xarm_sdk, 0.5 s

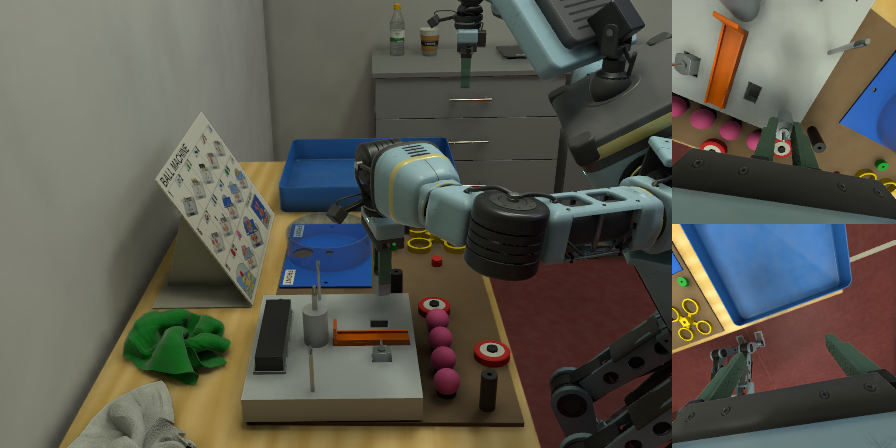R 380 -486 294, 0 0 -100, 0 -100 0, 110. L 518 210 116, 0 0 -100, 35 -94 0, 20. Base. Camera 408 1302 728, 15 -89 -42, -99 -16 -3
right.set_servo_cartesian([379.8, -486.1, 294.5, -179.9, -0.1, 0.0])
right.set_gripper_position(850)
left.set_servo_cartesian([517.8, 210.4, 116.1, 179.9, 0.0, 20.8])
left.set_gripper_position(154)
base.move(0.0, 0.0, 0.0)

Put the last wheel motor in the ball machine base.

right.set_servo_cartesian([379.9, -486.2, 294.2, -180.0, 0.0, 0.0])
left.set_servo_cartesian([515.6, 271.9, 101.4, 180.1, 0.2, 8.3])
left.set_gripper_position(108)
